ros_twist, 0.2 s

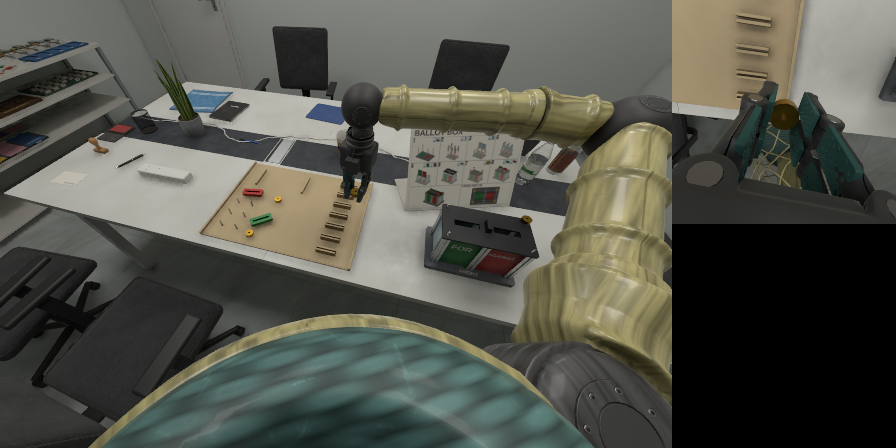R 588 -200 246, 0 0 -100, -64 -77 0, 24. Base. Head -15 51. Camera 124 -21 710, 61 -16 -78, -26 -97 0

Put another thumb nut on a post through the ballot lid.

twist: {linear: {x: -0.083, y: -0.206, z: -0.002}, angular: {x: -0.03, y: -0.02, z: 0.70}}
gripper: {position: 0.000}
cmd_vel: {linear: {x: 0.000, y: 0.000}, angular: {z: 0.00}}
head: {pan: 0.00, tilt: 0.00}
